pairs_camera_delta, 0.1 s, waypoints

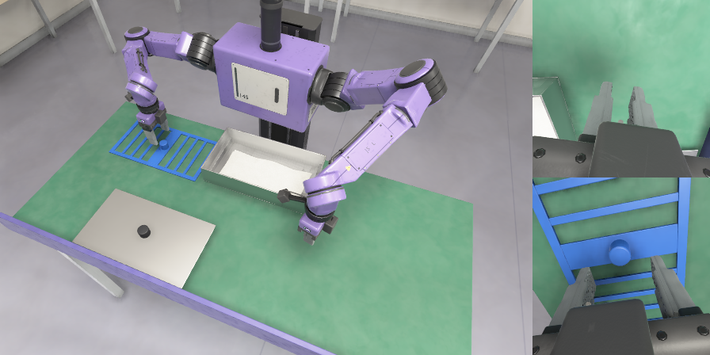R -387 -157 1164, -1 59 81, -36 75 -55, 65. L 120 149 838, -1 59 80, -57 66 -49, 22. Base. Camera 923, 1 -59 -81

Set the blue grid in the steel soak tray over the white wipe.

R: position x=+0 y=+18 z=+24 rotation rx=-0.3 ry=+0.5 rz=+0.2 | L: position x=+1 y=+0 z=+1 rotation rx=+0.0 ry=+0.2 rz=+0.4 | base forward=+0 left=+0 turn_left=+0.1
